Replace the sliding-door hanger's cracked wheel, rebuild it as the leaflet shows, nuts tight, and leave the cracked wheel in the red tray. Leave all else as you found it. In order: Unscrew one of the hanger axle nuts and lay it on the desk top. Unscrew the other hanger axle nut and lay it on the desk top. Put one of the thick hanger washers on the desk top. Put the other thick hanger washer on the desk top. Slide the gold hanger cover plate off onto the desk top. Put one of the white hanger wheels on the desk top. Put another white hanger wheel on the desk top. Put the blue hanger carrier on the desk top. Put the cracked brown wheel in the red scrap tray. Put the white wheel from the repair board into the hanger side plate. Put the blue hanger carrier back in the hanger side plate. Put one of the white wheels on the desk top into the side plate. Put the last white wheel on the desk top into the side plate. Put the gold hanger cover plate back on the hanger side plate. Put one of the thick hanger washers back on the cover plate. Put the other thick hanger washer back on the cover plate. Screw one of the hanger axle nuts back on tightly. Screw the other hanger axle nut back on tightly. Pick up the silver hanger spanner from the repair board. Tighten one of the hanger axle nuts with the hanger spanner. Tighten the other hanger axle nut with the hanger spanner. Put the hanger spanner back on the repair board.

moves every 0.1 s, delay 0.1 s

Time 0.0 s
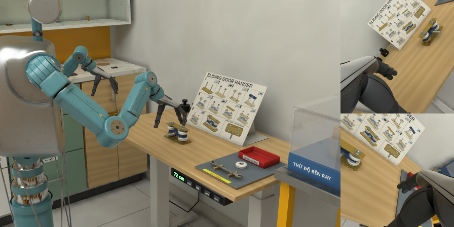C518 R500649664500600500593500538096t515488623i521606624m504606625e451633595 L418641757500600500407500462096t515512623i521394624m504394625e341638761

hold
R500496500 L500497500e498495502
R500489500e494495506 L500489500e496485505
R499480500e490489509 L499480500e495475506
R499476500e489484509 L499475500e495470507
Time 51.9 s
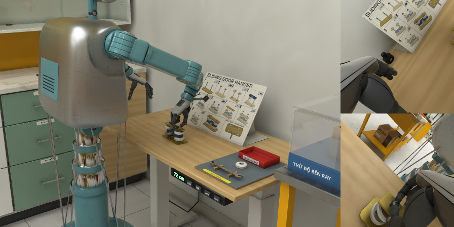C518 R510674720499600501429500430002t519534606i519558608m507544567e520597676 L460656790500600500404500471096t515512623i521394624m504394625e367627785

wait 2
Ri500496498
Rt500501500i500498499
Rt500499500i500501500
hold
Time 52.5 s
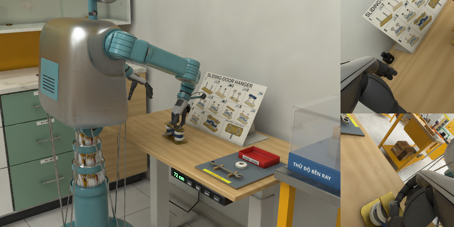C518 R510674720499600500443499418004t519533607i519559609m507544567e519596681 L460656790500600500404500471096t515512623i521394624m504394625e367627785

R500500500t500498500i500502500
Rt500498500i500503500
Rt500497500i500503500
Ri500504500m500500501
Rt499500500m500500504
R500500500500515499500m500500506
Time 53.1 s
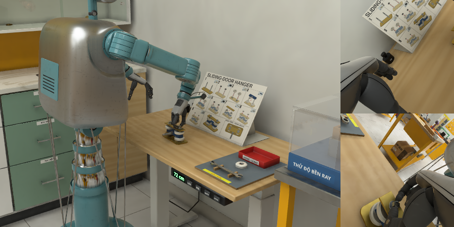C518 R510674720499600500443499418008t519530606i519562608m507544567e519596680 L460656790500600500404500471096t515512623i521394624m504394625e367627785

R500500501500538499500i499500499m500500505
R501501501500553500500m500500504
R502501501500558500500e512504459
R502500501500559500500
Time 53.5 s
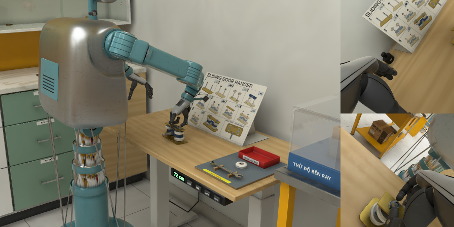C518 R510674721500600500412500452008t518530607i518564608m507543573e521598673 L460656790500600500404500471096t515512623i521394624m504394625e367627785

R502499501500559500500
R502500500501558500500e506500445
R502500500501558500500
R501500499501554500500
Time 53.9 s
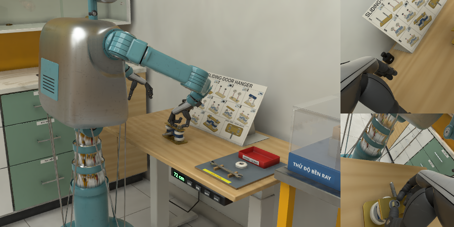C518 R511674721501600499407501536008t518530607i518564608m507543574e525599652 L460656790500600500404500471096t515512623i521394624m504394625e367627785

R501500499501547500500
R501500499501542500500
R499500500501540500500e492505475
R498499500501539501500e482522474
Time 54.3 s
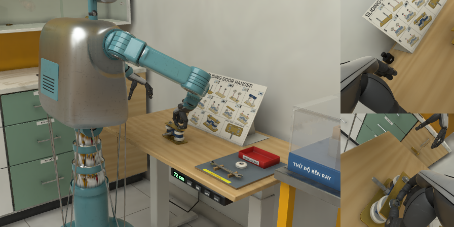C518 R512674721501600498453502588008t518530607i518564608m507543574e525597636 L460656790500600500404500471096t515512623i521394624m504394625e367627786

R499499499501539500500e473535476
R501501498500543499500e469538481
R502501499500548499500
R502500499500552499500
